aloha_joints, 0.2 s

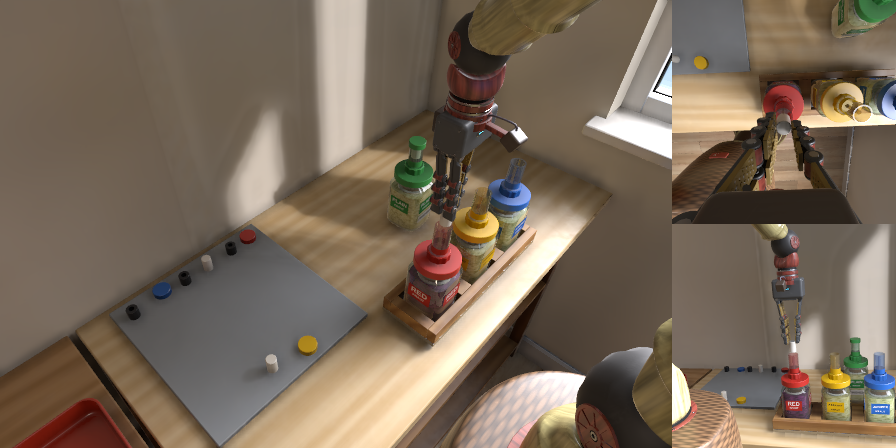R joints 33 -7 33 107 0 48 -33, 402 -238 303, 0 0 -100, 0 -100 0, 19. Torso joints 338. Base. Camera 101 336 854, 51 -51 -70, -71 -70 -1
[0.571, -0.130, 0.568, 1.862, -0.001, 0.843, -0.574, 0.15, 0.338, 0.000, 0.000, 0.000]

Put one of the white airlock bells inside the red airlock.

[0.572, -0.120, 0.580, 1.864, -0.001, 0.819, -0.574, 0.10, 0.338, 0.000, 0.000, 0.000]
